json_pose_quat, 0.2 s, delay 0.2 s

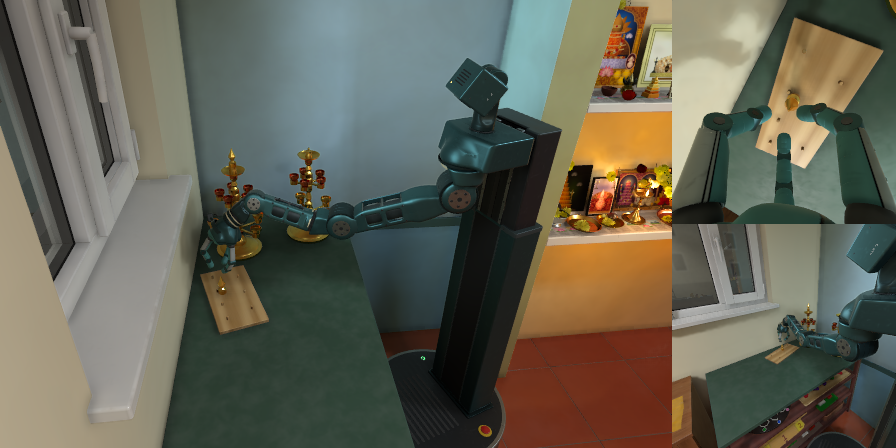R 697 -321 124, 22 -3 -97, -95 24 -22, 35, tips 0 -26 152, 23 13 152, -23 13 152. Base. Camera 948 925 1019, -40 -76 -51, -89 45 3
{"arm": {"position": [0.697, -0.321, 0.124], "rotation": [0.078, -0.613, 0.782, -0.083], "gripper": 0.035, "thumb": [0.000, -0.026, 0.152], "index": [0.023, 0.013, 0.152], "middle": [-0.023, 0.013, 0.152]}, "base": [0.000, 0.000, 0.000]}

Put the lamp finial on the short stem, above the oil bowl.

{"arm": {"position": [0.697, -0.322, 0.109], "gripper": 0.036, "thumb": [0.000, -0.026, 0.153], "index": [0.022, 0.013, 0.152]}}
